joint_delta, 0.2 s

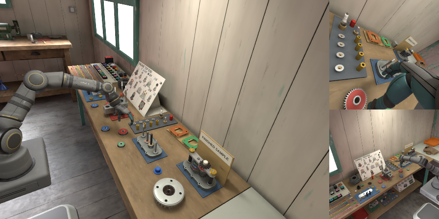R joints -50 48 -52 80 2 50 68, 589 53 94, 0 -1 -100, 58 -81 1, 66, tips 12 -1 105, 20 78 105, 5 78 106. Torso joints 460. Base. Camera 248 -804 726, 50 70 -51, 84 -54 8

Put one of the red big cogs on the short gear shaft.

R487562503468523545595499t500500500i500500500m500500500 B500500500
